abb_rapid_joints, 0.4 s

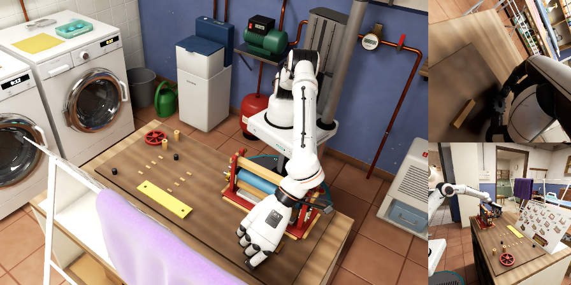R joints -42 43 68 -55 54 24, 704 432 18, 11 -32 -94, 94 35 -1, 18, tips 24 38 154, 24 94 156, 9 62 92, -14 58 82, -30 58 74. Torso joints 385. Base. Camera 1182 786 909, -51 -57 -64, -76 65 2
MoveAbsJ [-42.0,42.6,67.7,-55.0,54.1,23.5], vmax, fine, tool0;
g_MoveTo 18.2;
Set_thumb [24.3,38.4,154.4];
Set_index [24.4,94.2,156.4];
Set_middle [8.9,61.7,91.6];
Set_ring [-13.8,58.1,81.6];
Set_little [-30.3,58.0,73.9];
Set_torso [385.0];
Set_base [0.0,0.0,0.0];

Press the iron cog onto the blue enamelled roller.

MoveAbsJ [-34.2,29.9,74.3,-31.9,53.3,11.0], vmax, fine, tool0;
g_MoveTo 4.2;
Set_thumb [24.8,43.1,153.0];
Set_index [25.1,89.6,154.8];
Set_middle [8.9,64.3,88.6];
Set_ring [-14.8,60.1,79.6];
Set_little [-30.3,59.0,71.9];
